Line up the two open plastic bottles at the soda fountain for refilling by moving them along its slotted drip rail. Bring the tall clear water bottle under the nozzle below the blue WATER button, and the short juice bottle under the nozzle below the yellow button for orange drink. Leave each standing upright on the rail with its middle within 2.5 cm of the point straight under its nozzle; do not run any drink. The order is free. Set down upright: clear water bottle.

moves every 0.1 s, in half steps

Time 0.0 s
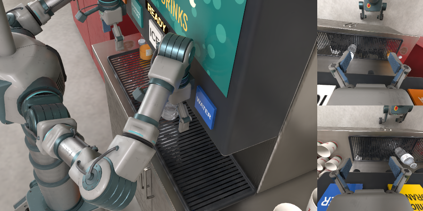C547 R508684410501600500455500589096e471667349 L462686490499600499455500589096e438667558

R496496501 L496498501
B496497500
B486488500
B475478500
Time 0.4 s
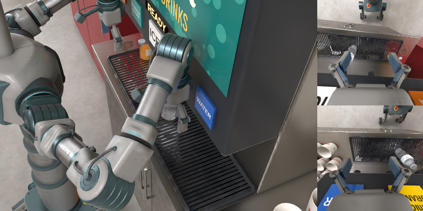C547 R507684409500600499455501589096e470667346 L461687489499600499455501589096e437667555

B468471500
B466470500
B471474501
B482485500
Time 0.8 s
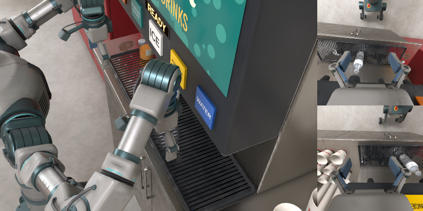C547 R499684386501600501455499589096e463668328 L454686466500600500455500589096e431666537

hold
hold
hold
hold
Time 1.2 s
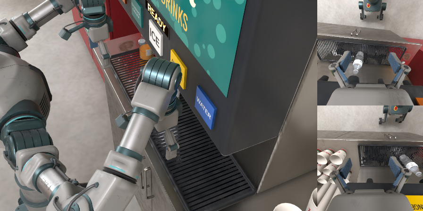C547 R499684390500600499455501589096e462665328 L453687470499600499455501589096e429667539

hold
hold
hold
hold
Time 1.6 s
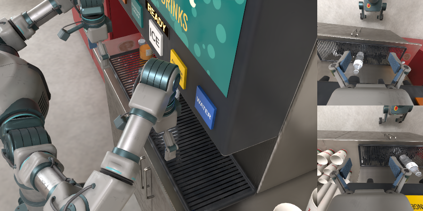C547 R499684388500600500455500589096e462667327 L454686468499600499455500589096e430667536

hold
hold
R493502520500498496500 L495506521502500495500e487492516 B500500500
R492512535503498492500e512512504 L500518539505502490500e472486534
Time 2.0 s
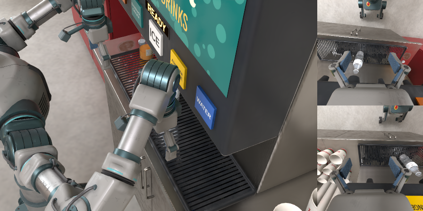C547 R499685390502600501454500589096e463667327 L454688470502600501455500589096e429666538

R490524553506496487500e519520505 L504530561507504484500e452480555
R491532566509496484500 L508540576508506482500e435476566
R489538577510494481500 L508546587509506479500e425478567
R487540584512494480500 L507546591510504477500e433500564
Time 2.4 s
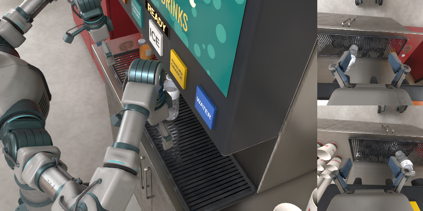C547 R498692402512599506452501588096e466668329 L456696484514599506458500591096e415661552

R488542586514494480500 L507546591510506477500e443526563
R490542585516492479500 L508548589510506477500
R489542583514492480500 L510550588510506477500
R489540583514494480500 L510548588510504475500
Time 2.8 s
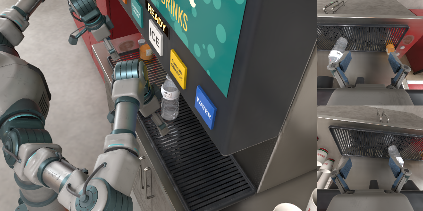C547 R496703423528595516447501585096e470665334 L459709506534593513463500593096e402669566

R489540583516494479500 L510548588510504475500
R487540584516492479500 L508548589510506477500
R489540583516492481500e529478553 L508548589510506477500
R490542585516492481500e531474563 L508548589508504476500
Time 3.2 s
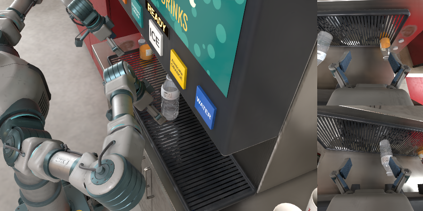C547 R494712439539589526444501583096e476660345 L461719523548586517466500594096e385681576

R489540583514492482500 L510546588507504474500
R488538582514494482500 L510546586508506476500
R490534570513494484500 L508540576508506477500
R492526557512494487500 L505534564507504480500
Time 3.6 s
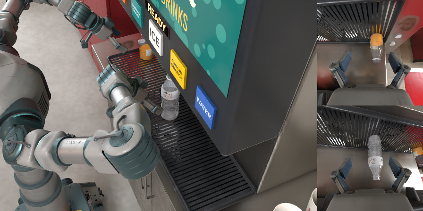C547 R492721456548580535440501580096e484657361 L464729542563575519471500596096e367692581

R494518541509496490500 L505522545505502485500
R497512527507498491500 L503514531503502490500
R500504511 L503506514
L501500502
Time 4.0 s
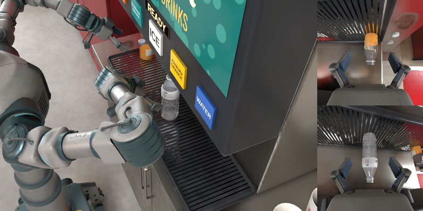C547 R491725463552576540438501579096e487658369 L465734550569570520472500596096e359696581

R499498496
hold
hold
hold
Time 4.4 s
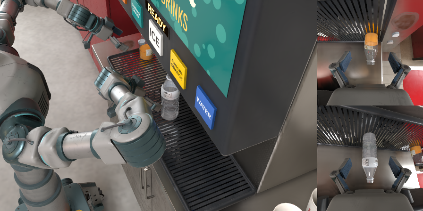C547 R491725463552575540438500579096e487658369 L465734550569570520472500596096e359696581

R499496496 L499494496
R498494494
L499494496
hold
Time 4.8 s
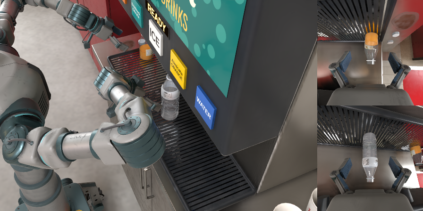C547 R491724463552575540438501579096e487658368 L465733549569570520472500596096e359696581

hold
hold
R511502506503500497500 L513504501500500496500
R523506515508500493500e509510512 L529514508502500493500
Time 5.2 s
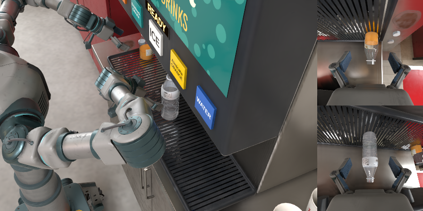C547 R493725464553574541438500579096e487658369 L467734550570568520472500596096e360696581

R537512524510500488500 L546526514502500493500
R546514531513500482500 L557532519503498490500
R550514535514500482500 L561534519505500490500
R547514533514498482500 L558532518505500490500
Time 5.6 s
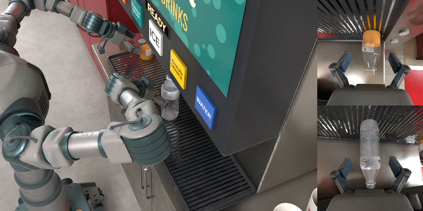C547 R502728471560565547438501579096e491663373 L478741554574564522472500596096e367700581

R540512527513498484500 L550526517503500490500
R532510522512500487500 L542522514501500491500
R523504515509500490500 L531514507502500493500
R514502509506500493500 L519508505502500495500
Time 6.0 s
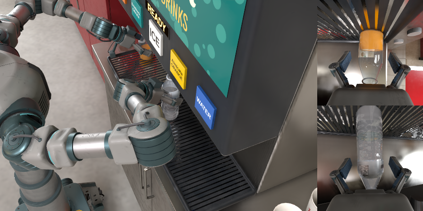C547 R510731477566554552438500578096e494670376 L488747557577559523472500596096e373704580

R507498502 L507502502
hold
hold
R497498499 L499496498
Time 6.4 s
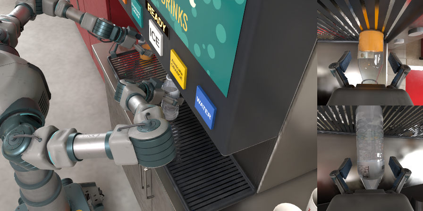C547 R510731477566553553438500578096e494671376 L488747558578559523472500596096e374705580

R499498498500500500462 L499496498500500500460
R499498498 L499496498500500500460
L499496498500500500460
L499496498500500500468
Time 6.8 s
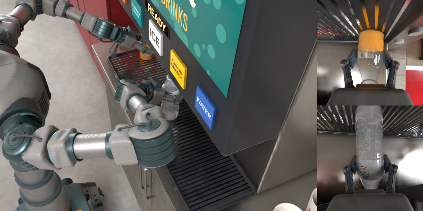C547 R510731477566553553438500578061e494671377 L489747558578559523472500596059e374705580

hold
hold
hold
R499492498502500499496e498492501 L499492496500500500496
